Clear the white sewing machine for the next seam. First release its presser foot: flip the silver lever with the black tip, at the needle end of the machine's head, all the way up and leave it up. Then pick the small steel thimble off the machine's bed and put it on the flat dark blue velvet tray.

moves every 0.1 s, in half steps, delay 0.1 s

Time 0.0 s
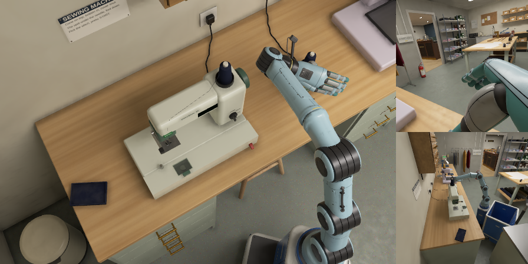C565 R619823460566566536566472431114t518487647i525624648m505625649r485625645l467623622e602781359

hold
Rm500498500
Ri497500500m500477498r500488501l500497501
Ri495500500m500448482r500451492l502474508
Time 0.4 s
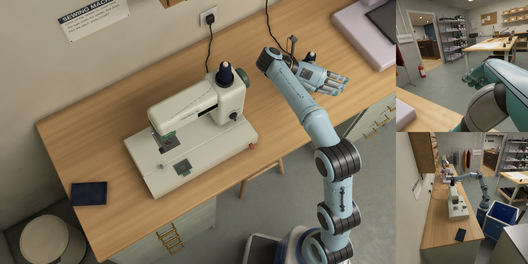C565 R619823460565566536566472431114t518487647i525624648m505624649r485625645l467623622e602781359

Ri494500499m502436454r502430465l507437495
Rm503455450r503442437l509429462
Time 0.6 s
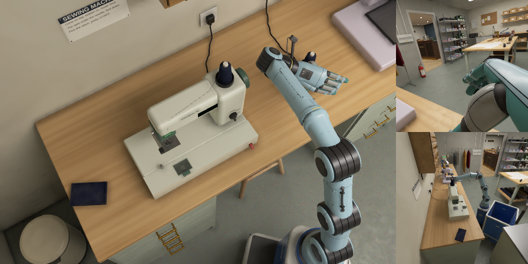C565 R619823460565566536566472431098t518487647i521623648m504583638r485590642l468605629e602781359

Ri498502499m502482465r503473449l506455446
Rm501496486l501488458
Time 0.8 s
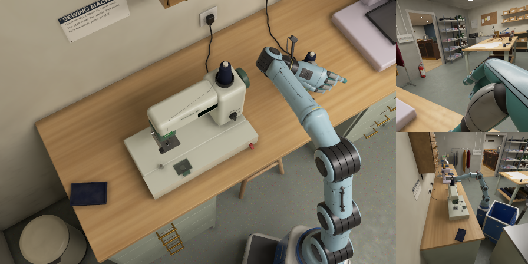C565 R619823460565566536566472431082t518487647i519620649m507554601r488548595l474548602e602781359

Rm500498492l500500484
Ri499500500m500500494r500501495l500501493
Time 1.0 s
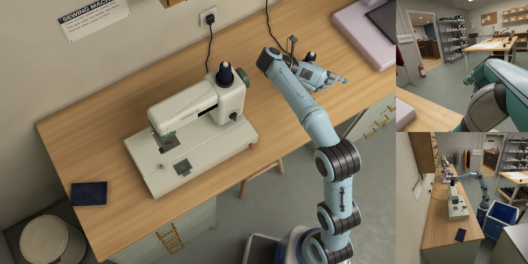C565 R619823460565566536566472431082t518487647i518621649m507552593r488547583l474545576e602781359

R497492492502496504500t500503501i500496500m500500496
R492478481503492508500t500507501i500493500
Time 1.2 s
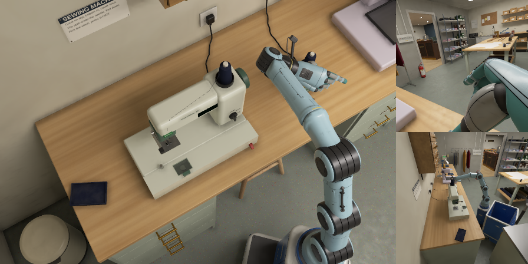C565 R619823460565566536567472431081t518487647i518620649m507552589r488547581l474546573e602781359

R483460464505484516500t500510501i500491500
R472446449506478523500t500511500i500490500
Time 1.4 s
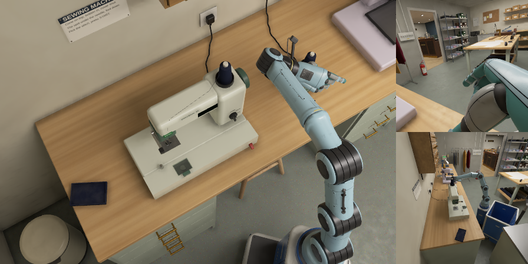C565 R618821459563568539569475432073t518492648i518614649m507552588r488548579l474546571e603780357

R460438434510474529500t500510500i500490500
R446440425509470533500t500510500i500489500
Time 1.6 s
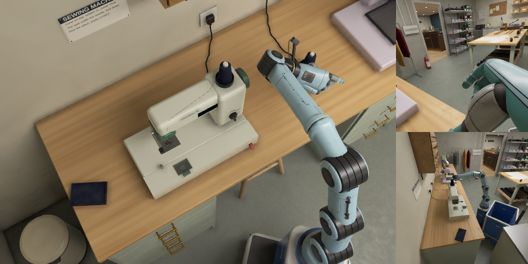C565 R616818456557570543574479435065t518498648i518610649m507552588r488548579l474546571e605777350

R433448422509470533500t500510500i500490500
R419458421509470533500t500511500i500489500
